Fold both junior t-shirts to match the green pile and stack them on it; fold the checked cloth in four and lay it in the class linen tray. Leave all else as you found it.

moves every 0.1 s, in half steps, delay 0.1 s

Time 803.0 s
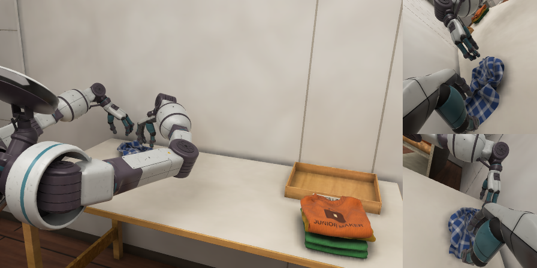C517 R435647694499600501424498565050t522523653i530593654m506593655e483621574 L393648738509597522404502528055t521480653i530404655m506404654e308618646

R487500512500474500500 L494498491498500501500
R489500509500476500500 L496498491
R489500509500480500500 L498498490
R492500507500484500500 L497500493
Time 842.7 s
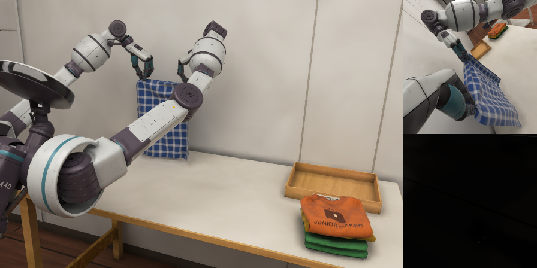C517 R489566684502597524400500508000t521551650i530569653m506567652e487570585 L431566711505597524402500521000t521453654i529435656m505438655e331580658

hold
hold
hold
hold
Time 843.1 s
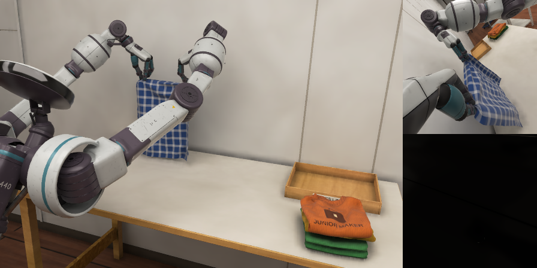C517 R489566684502597524400500508000t521551650i530569653m506567652e487570585 L431566711505597524402500521000t521453654i529435656m505438655e331580658

hold
hold
R497504497 L499506496
R495510493 L495512493
R492518490 L492518490
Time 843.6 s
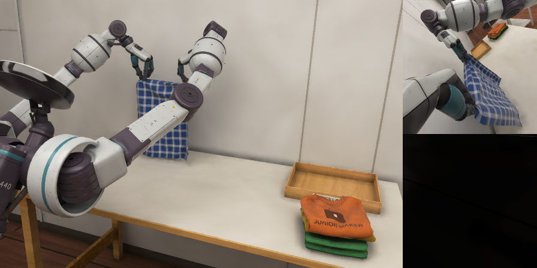C517 R488566684503597524400501508000t521551650i530569653m506567652e488571585 L431567710505597524402500521000t521453654i529435656m505438655e331580658

R489522489501502502500 L490522487498502501500
R488528486 L485526484
R484532481499502503500 L482530481
R478536479496502501500 L480536478496500500500
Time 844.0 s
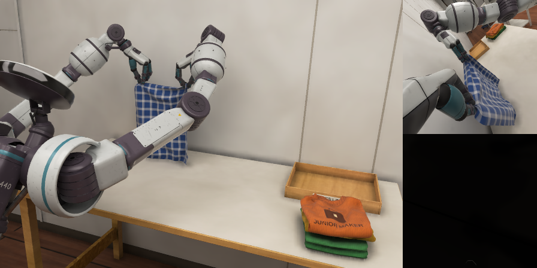C517 R486571682503597524400500509000t521551650i530569653m506567652e495579582 L429571707505597524402500521000t521453654i529435656m505438655e326585659

R475536476496502501500e535542475 L478536477494500500500
R473536476496502501500 L475536476
R474536474496502501500 L472534474494500502500
R472534474494502502500 L472534473
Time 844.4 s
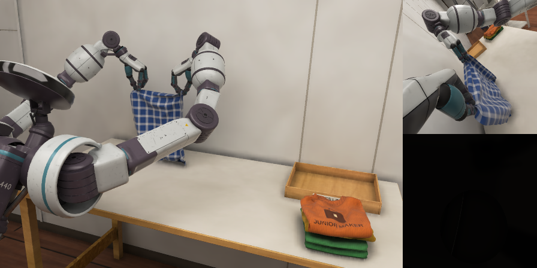C517 R481579676503598522401501511000t521551650i530569653m506567652e502589577 L424579702505597522402500521000t521453654i529435656m505438655e318593661

R472532474494502502500 L471532475494500500500
R470534473494502502500 L469534476492500501500e464524502
R470534473493500503500 L469534476493502503500e461522499
R472534474493500503500 L470534473494502502500
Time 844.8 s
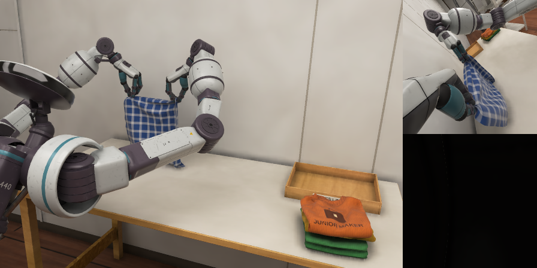C517 R475586670503598519401501513000t521551650i530569653m506567652e507597573 L417586696504598518402500521000t521453654i529435656m505438655e310600661

R472532474494502502500 L472532473494500500500
R472534473494502502500 L472534474492500501500
R474534474494502502500 L474534474
R475536476494502502500 L472536474494500502500
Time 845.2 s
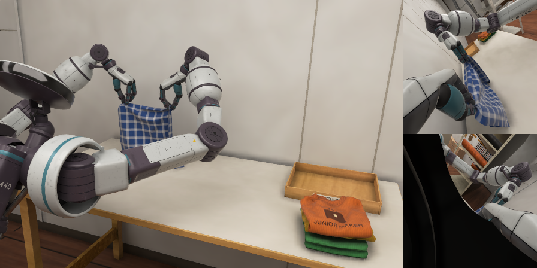C517 R468594664502599514401500514000t521551650i530569653m506567652e510604569 L411594690503599514402500522000t521453654i529435656m505438655e302606661

R474536474494500502500e514524481 L474536474494500502500
R474536474494500502500e515520479 L473536476494500502500
R474534474494502502500e513522480 L474534474494500500500
R474536474494502502500e510528483 L474534474494500500500
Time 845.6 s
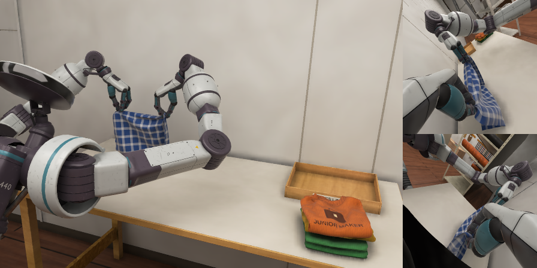C517 R463602658502599511401500515000t521551650i530569653m506567652e513609565 L405602684502599511402500522000t521453654i529435656m505438655e294612659

R476536473494502502500 L474536474494500502500
R478536472 L476538473494500502500e463518489
R478536472496502501500 L478536472494500502500
R478536472494502502500 L478536472494500502500
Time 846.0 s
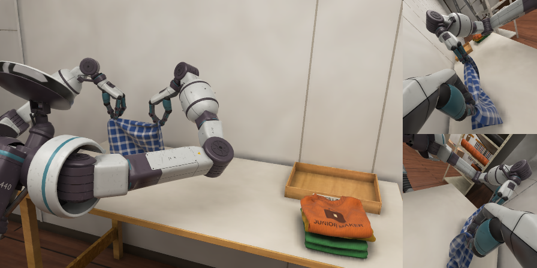C517 R457610652501600508401500517000t521551650i530569653m506567652e516615561 L400610678501600507402500521000t521453654i529435656m505438655e286617657

R478538472494502502500 L478538472
R480538471496504501500 L478538472496500500500
R480536471496504501500 L477536470494500500500
R479536470496504501500 L479536470
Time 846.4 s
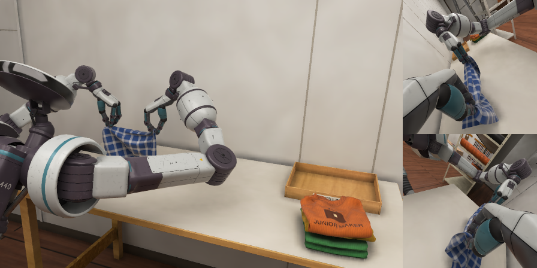C517 R452618646501600504402500519000t521551650i530569653m506567652e518621556 L395618672501600504402500521000t521453654i529435656m505438655e279622654

R479536470494504502500 L480536471496500501500
R481536469496504501500 L480536471496500501500
R481536469496504501500e512516471 L481536469496502500500
R481536469498504501500 L480536467e467514483
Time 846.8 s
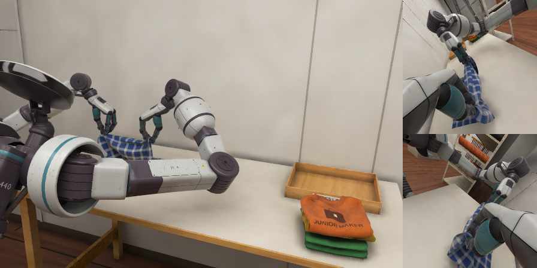C517 R448626639500600502402500522000t521551650i530569653m506567652e520626551 L391626665500600502402500521000t521453654i529435656m505438655e272626651

R483536468498504501500 L483536468498500501500e465508482
R482534466498506501500 L483534468
R484536465500508500500 L482536466
R485534469501508502500 L483534468
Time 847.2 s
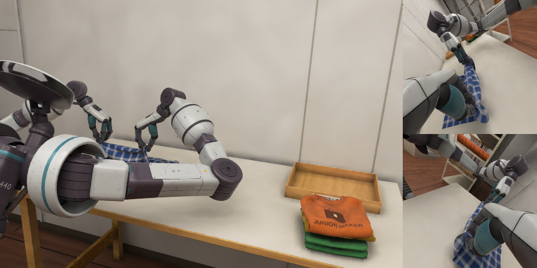C517 R444633632500600500403500526000t521551651i530569653m506567652e522629544 L387633658500600500402500522000t521453654i529435656m505438655e264629647

R486528471501506502500 L484528472
R488522477500506500500 L487522477
R490520480 L490520480
R492516486498504501500 L492516486
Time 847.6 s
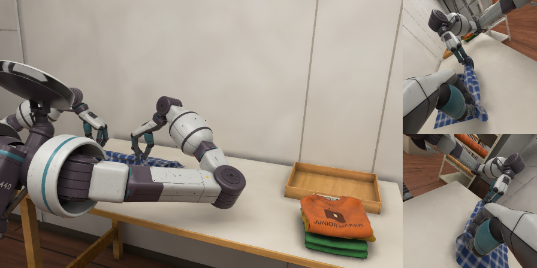C517 R441640625500600501405500531000t521551651i530569653m506567652e524633538 L384640651500600500402500522000t521453654i529435656m505438655e258631643

R496510489 L496510491
R498504494 L498506494
R499502498
hold
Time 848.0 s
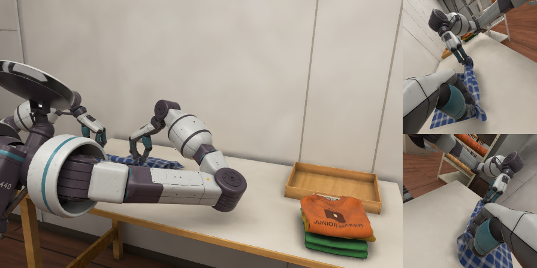C517 R440642623500600500405500533000t521551651i530569653m506567652e525634535 L382642649500600500402500522000t521453654i529435656m505438655e256632642

hold
hold
R505494502502498499500 L503494503
R509486507504496499500 L509486505502500499500
R513476512506496498500 L515476509506500498500
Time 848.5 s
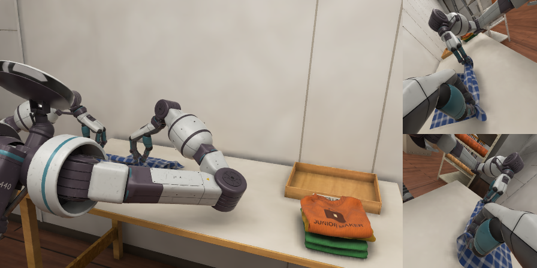C517 R440641623500600501405500532000t521551651i530569653m506567652e525634535 L383641649500600500402500522000t521453654i529435656m505438655e257632642

R518470512506494498500 L519470514507500497500
R523466514507490497500 L522464517507500497500
R525464518509488494500 L526462517507500497500
R527462519508488493500 L526462517509500496500
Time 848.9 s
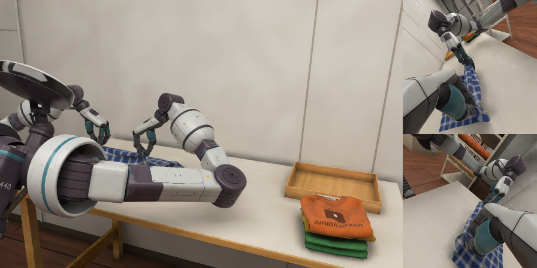C517 R445635627502600506403500526000t521551651i530569653m506567652e525631537 L387635653502600505402501522000t521453654i529435656m505438655e261630645

R528460521509488494500e500474515 L527462519509500496500
R527462519507488495500 L527462519509500496500e526480517
R529464519507488495500 L529462519509500496500
R530464520508486493500 L532464520509500494500
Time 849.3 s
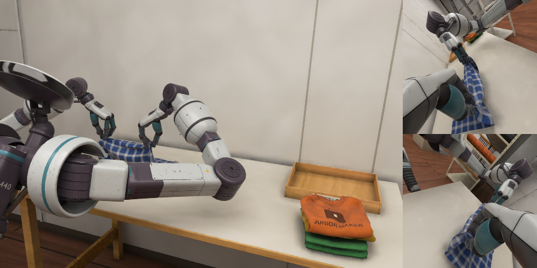C517 R451626631505599512401503517000t521551650i530569653m506567652e524626541 L393626657505599512402502522000t521453654i529435656m505438655e268627649

R532464520508486493500 L532466520510500494500
R532466520508486493500 L532466520511500496500
R532468520508486493500 L532466520509498496500
R532468521507486491500 L533468519509500496500
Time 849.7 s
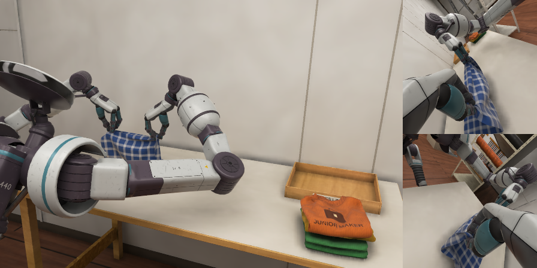C517 R458619636508598519400507506000t521551650i530569653m506567652e523623545 L401619662508598519403504522000t521453654i529435656m505438655e275624653

R532468521507486491500 L532468521509500496500
R530466522507486491500 L532466521510500494500
R528466521507486491500 L530466520510500494500
R526464522507486491500 L526466522509500496500
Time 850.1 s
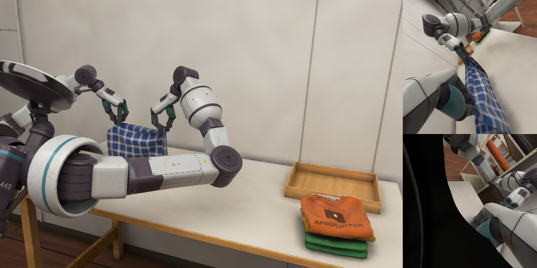C517 R465612641511596526401512496000t521551650i530569653m506566652e522618549 L408611667511596525403506522000t521453654i529435656m505438655e283621656

R525462524507488491500e492468518 L524464523509500496500
R523462525507488491500e496452512 L525464524511500496500
R520462524507486491500e499444507 L524462523511500496500
R520462524507486491500e496452510 L522462523509500494500e519478505
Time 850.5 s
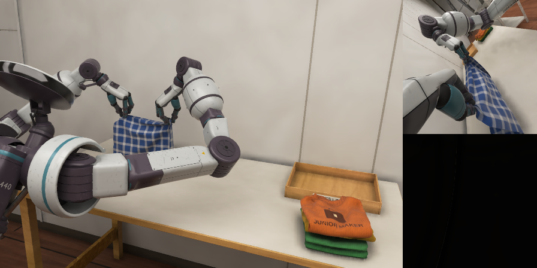C517 R470604647514594532403519487000t521551650i530569653m506566652e520611553 L413603673514594532403507523000t521453654i529435656m505438655e289617658

R520462524507488491500e493452509 L522462523509500494500
R517466521505488491500e494450507 L518464523509500496500
R514468518505490491500e493460505 L516470517507500497500
R510476515504492494500 L512476514506500498500
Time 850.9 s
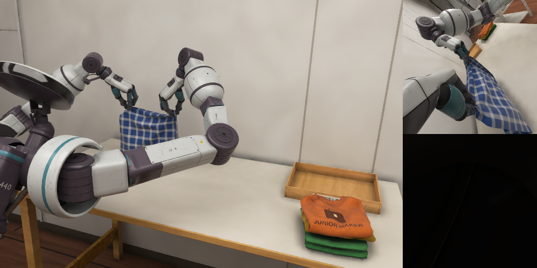C517 R474596652516591537406526478000t521551650i530569653m506566652e519600555 L418596678516591537403508523000t521453654i529435656m505439655e294613659

R506482510505494496500 L506482510506498498500
R502494506 L502494506
R501496502501500497500
hold
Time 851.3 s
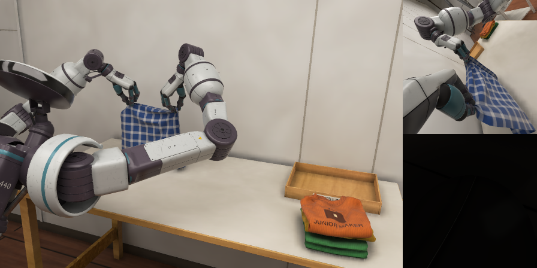C517 R476592654517590540407529476000t521551650i530569653m506566652e518597557 L419592680517590540403508523000t521453654i529435656m505439655e296610659

hold
hold
hold
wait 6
R499504496498500501500 L499506496
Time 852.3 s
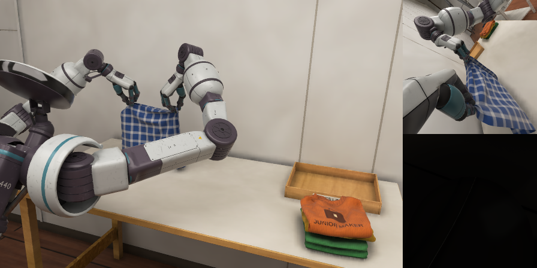C517 R476592654518590540408529476000t521551650i530569653m506566652e517596557 L419592680517590540403508523000t521453654i529435656m505439655e296610659

R494510491 L494510491498502501500
R491518484498500501500 L490516485
R487522479498500501500 L487522479497500499500
R483526474496500501500 L486528476496500500500
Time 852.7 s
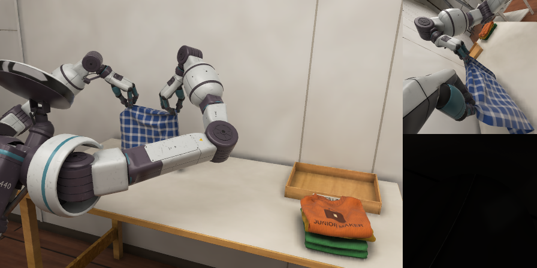C517 R475595652518590539407529476000t521551650i530569653m506566652e518598556 L418595677517590539403509524000t521453654i529435656m505439655e294612659

R482528473494500502500 L483530474494500502500
R484530472495500504500 L481530473
R484530472495500504500 L482530473496500501500
R484530472494500502500e511514480 L482530473494502502500
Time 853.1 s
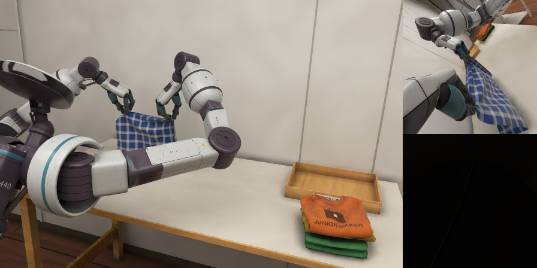C517 R471601645516592536407526475000t521551650i530569653m506566652e521602552 L414602671517591537403509523000t521453654i529435656m505439655e289616658

R482530473494500502500e510512481 L483530474494500502500
R482530473494500502500e510516481 L482530473494500502500
R482530473494500502500 L482528473494500502500
R484532472493500503500 L482532473493500503500
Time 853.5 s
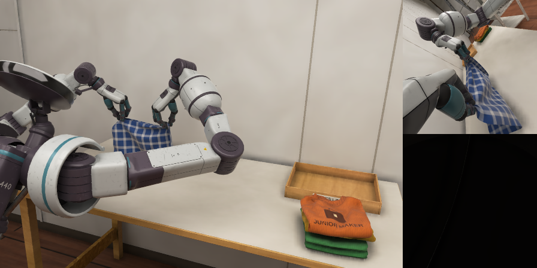C517 R467608639516593533407525474000t521551650i530569653m506566652e523605548 L410608665516593533403508523000t521453654i529435656m505439655e284619656

R483530474493500505500 L483528474494500502500
R483532474495500504500 L482532473494500502500
R482530473494498502500 L482532473493500503500e477508490
R484530472493500503500 L482530473493500505500
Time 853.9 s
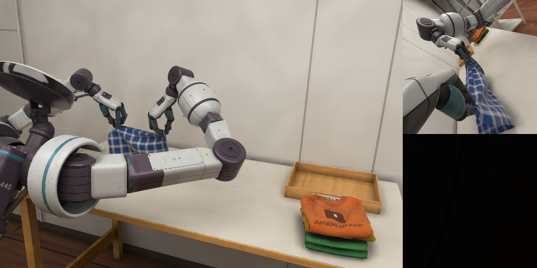C517 R463615633513595529406522473000t521551650i530569653m506566652e525610544 L406615659514595529403508522000t521453654i529435656m505439655e280623655

R484530472493500505500 L482530473493502505500
R484532472493500505500 L482532473493502503500
R485530474493500503500 L483530474493500503500
R482530473493502503500 L483530474493500503500
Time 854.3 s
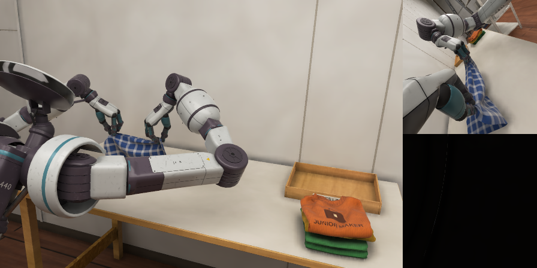C517 R460622627511596525406518472000t521551650i530569653m506566652e526614540 L403622652512596524403506523000t521453654i529435656m505439655e275625652

R482530473493502505500e507510480 L482530473493500503500
R484530472493502505500 L482530473493500503500
R484528472493502505500 L484530472493500505500
R486528476493502505500 L486526476493500505500
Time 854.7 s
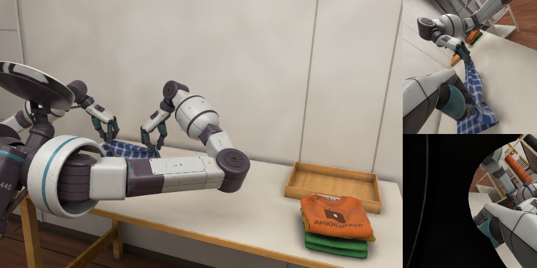C517 R456628620509598520405514473000t521551650i530569653m506566652e527616536 L399629646510598520403505522000t521453654i529435656m505439655e270629650

R489526478494502502500 L487524477494500502500
R491518484496502501500 L490518485496500501500
R493512488496502501500 L494512490496500501500
L498506494
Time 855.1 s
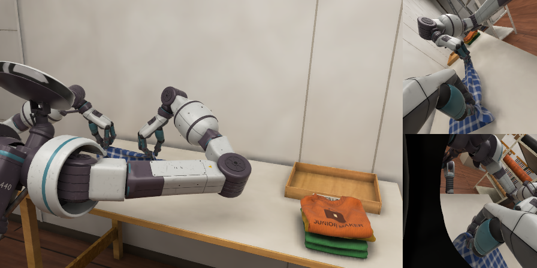C517 R453633616508598516404512474000t521551650i530569653m506566652e528619533 L396633642508598516403504522000t521453654i529435656m505439655e267630648

Le495494498
L500500500
hold
hold
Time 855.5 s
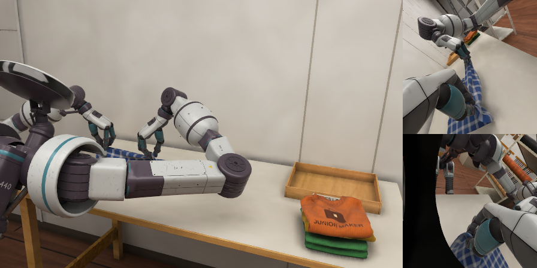C517 R453634615507599515404511474000t521551650i530569653m506566652e528619532 L396634641508598516403504522000t521453654i529435656m505439655e266630648

R500500500
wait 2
R501492504 L503492503
R506484509502500499500 L506484509502500499500
R510476515504500499500 L510476515504500499500
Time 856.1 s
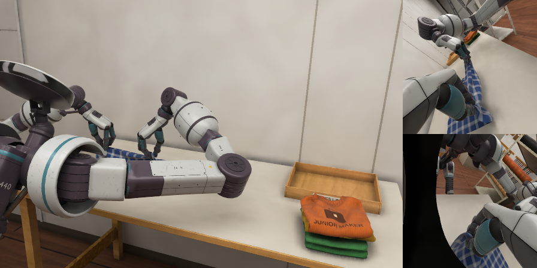C517 R453633615507599515404511474000t521551650i530569653m506566652e528619533 L396633641508598515403504522000t521453654i529435656m505439655e267630648

R512468519506498498500 L514468518506500498500
R516460524507498497500 L516460524507500497500
R518454527509500496500 L518454527509500496500
R518452529509500496500e496472517 L520452529509500496500
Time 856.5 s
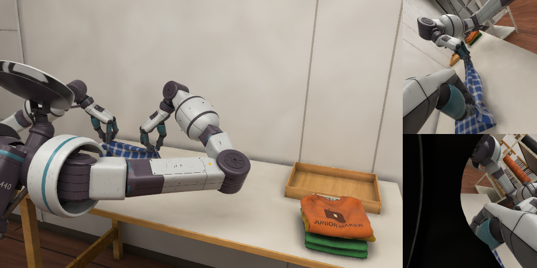C517 R456626620509598519404514474000t521551650i530569653m506566652e527616536 L399626646509598519403505522000t521453654i529435656m505439655e271627650

R518452529509500496500e496470517 L520450529509498496500
R518452529511500496500e496474517 L518452529509498496500
R518452529510500494500e494474517 L518452529511500496500
R518452529510500494500 L518452529511500496500
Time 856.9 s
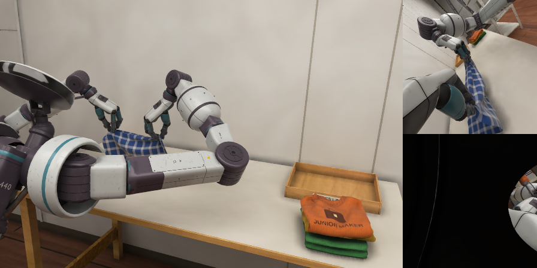C517 R460616627511596526405518475000t521551650i530569653m506566652e526611540 L403616652512596526403506522000t521453654i529435656m505439655e277623654

R516450530511500496500 L518452529511500496500
R516454530513502495500 L516454530513500495500
R516452530515502494500 L518450529514500492500
R516450530515502494500 L518450529514500492500
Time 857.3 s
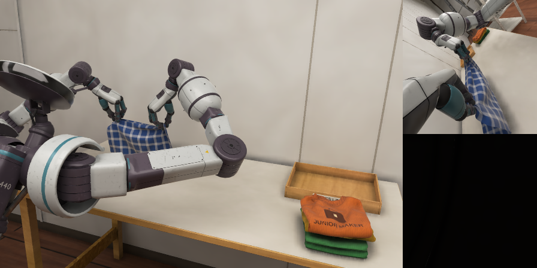C517 R464605634514593534405523477000t521551650i530569653m506566652e525606544 L407605660515593534403507523000t521453654i529435656m505439655e282618656

R516450530515502494500 L516450530515500494500
R516452530515502494500e495472509 L516452530515498494500e513474506
R516454530515502494500 L516454530514500492500
R516452530515502494500 L516454530514500492500
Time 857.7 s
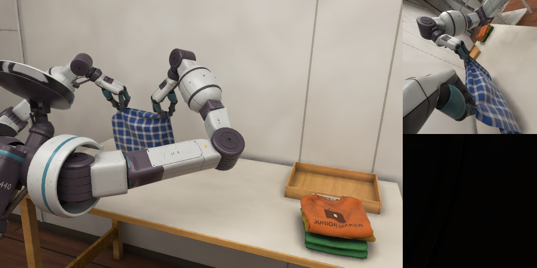C517 R468594641518588543406529481000t521551650i530569653m506566652e523600547 L411594667519588543403510523000t521453654i529435656m505439655e286613657

R515454533515502494500 L517454532515500494500
R516458535513502495500 L519456536513500495500
R517460536511500496500 L519460536510500494500
R519460537511502496500 L518462538509500494500
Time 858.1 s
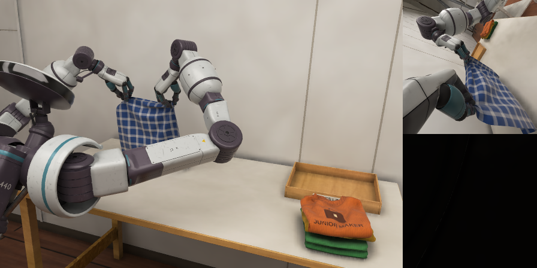C517 R472584648522583552407534486000t521551650i530569653m506566652e521596550 L415584674523583551404512525000t521453654i529435656m505439655e290609659

R518462540509502494500e487470516 L516462541509500496500
R519462542509500494500e485472521 L519462542509500496500
R519462542509500496500e484476524 L521464541509500496500e523480504
R521468546507500497500e482480525 L522468543507500497500
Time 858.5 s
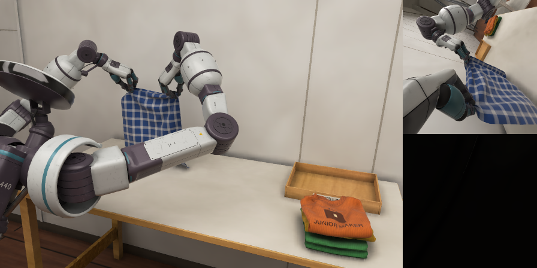C517 R476575658525578557408538488000t521551650i530569653m506566652e518590555 L419575683526579556404513526000t521453654i529435656m505439655e296606660

R520466544507500497500e482474520 L522464543507500497500
R518476538 L518476540506500498500
R516478535505500496500 L516476535
R511486528 L512486525
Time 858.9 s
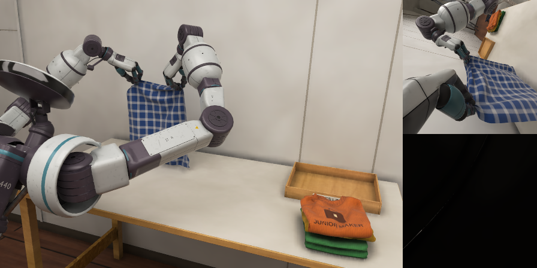C517 R480568667526576560409539490000t521551650i530569653m506566652e513585561 L424568693527576560404513526000t521453654i529435656m505439655e301601660

R509490518 L507490519504498499500
R506494509 L504494509
hold
hold
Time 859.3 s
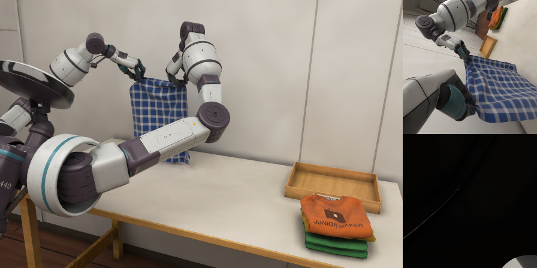C517 R482566672527575561409541490000t521551650i530569653m506566652e511583563 L426566697527575561404514526000t521453654i529435656m505439655e304600661

hold
hold
hold
hold
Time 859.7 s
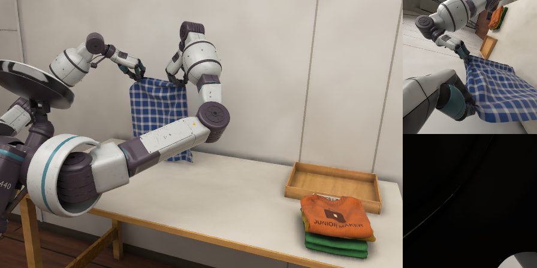C517 R482566672527574561409541490000t521551650i530569653m506566652e511583563 L426566697527574561404514526000t521453654i529435656m505439655e304600660

hold
hold
hold
hold
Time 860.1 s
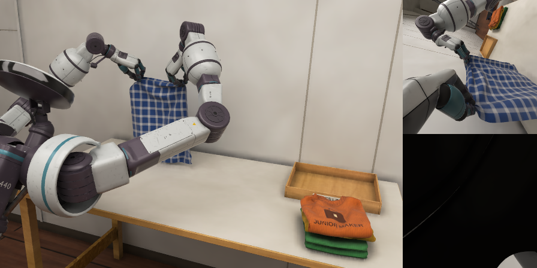C517 R482566671527574561409541490000t521551650i530569653m506566652e511583563 L426566697527574561404514526000t521453654i529435656m505439655e304600660

hold
hold
hold
hold
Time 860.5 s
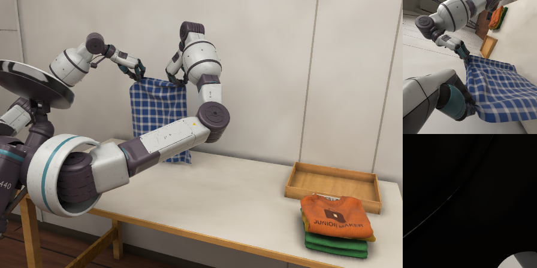C517 R482566672527574561409541490000t521551650i530569653m506566652e511583563 L426566697527574561404514526000t521453654i529435656m505439655e304600660

hold
hold
hold
hold
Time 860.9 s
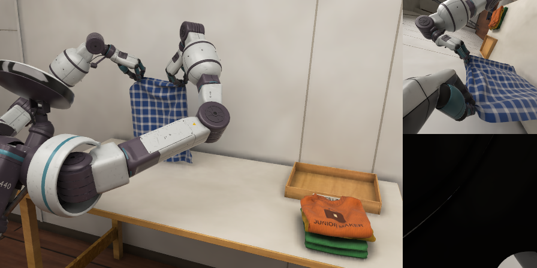C517 R482566672527574561409541490000t521551650i530569653m506566652e511583563 L426566697527574561404514526000t521453654i529435656m505439655e304600660

hold
hold
hold
hold
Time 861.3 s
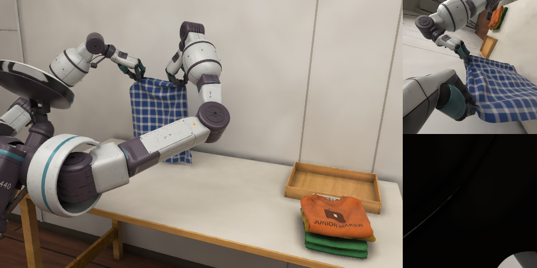C517 R482566671527574561409541490000t521551650i530569653m506566652e511583563 L426566697527574561404514526000t521453654i529435656m505439655e304600660

hold
hold
hold
hold
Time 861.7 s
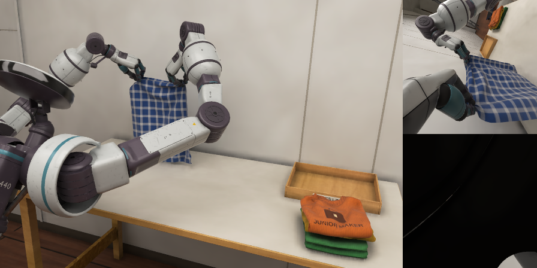C517 R482566671527574561409541490000t521551650i530569653m506566652e511583563 L426566697527574561404514526000t521453654i529435656m505439655e304600660

hold
hold
hold
hold
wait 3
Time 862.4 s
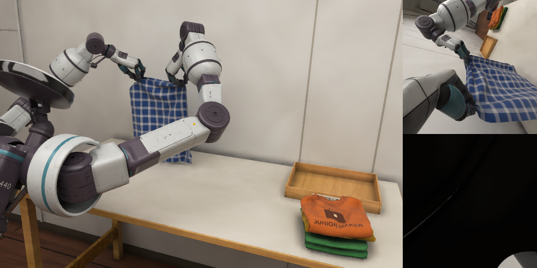C517 R482566672527574561409541490000t521551650i530569653m506566652e511583563 L426566697527574561404514526000t521453654i529435656m505439655e304600660

hold
hold
R498506494 L499504496
R494512490 L494512491
R492518486 L491518484498500501500
